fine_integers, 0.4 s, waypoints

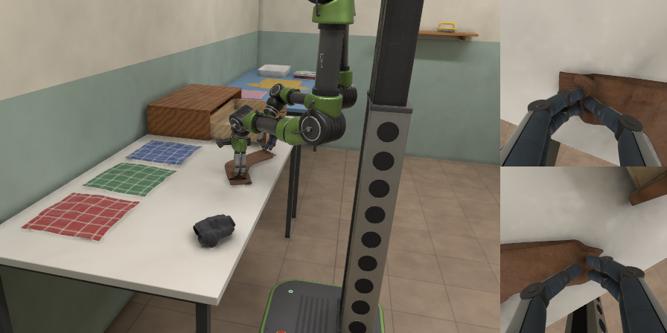R 324 -351 37, 0 0 -100, -56 -83 0, 8, tips 0 -12 144, 12 12 145, -12 12 146. L 375 -39 38, 1 0 -100, 39 -92 0, 1, tips 0 9 145, 12 -8 146, -12 -9 146. Base. Camera 30 1386 642, 19 -91 -37, -98 -22 3
32376,-35081,3732,-30021,9146,-3,780,0,-1246,14379,1151,1240,14542,-1152,1248,14566,37465,-3863,3843,30750,6290,117,106,0,949,14490,1151,-844,14604,-1152,-889,14583,0,0,0

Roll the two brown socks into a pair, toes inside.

32175,-35314,3846,-30027,9142,-2,2582,0,-2287,14565,1151,2155,14629,-1152,2150,14663,37282,-3573,3928,30749,6291,117,1869,0,1771,14541,1151,-1679,14680,-1151,-1823,14623,3,21,0
